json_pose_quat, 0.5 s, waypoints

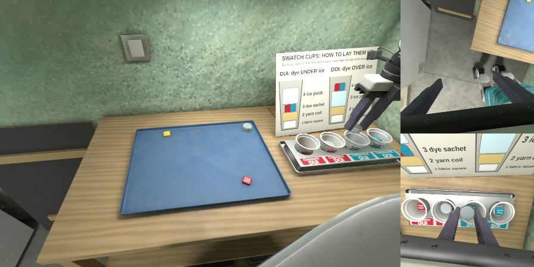R 298 -695 111, 0 0 -100, -46 -89 0, 36. L 341 278 426, 0 0 -100, 0 -100 0, 128. Base. Head -28 43. Camera 143 -39 492, 65 -34 -68, -47 -88 0
{"right": {"position": [0.298, -0.695, 0.111], "rotation": [0.002, -0.971, 0.239, 0.000], "gripper": 0.036}, "left": {"position": [0.341, 0.278, 0.426], "rotation": [0.001, 1.000, 0.001, 0.001], "gripper": 0.128}, "base": [0.000, 0.000, 0.000], "head": [-0.489, 0.751]}

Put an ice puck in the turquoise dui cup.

{"right": {"position": [0.283, -0.706, 0.103], "rotation": [0.000, -0.971, 0.240, 0.002], "gripper": 0.032}, "left": {"position": [0.342, 0.278, 0.426]}, "head": [-0.488, 0.751]}
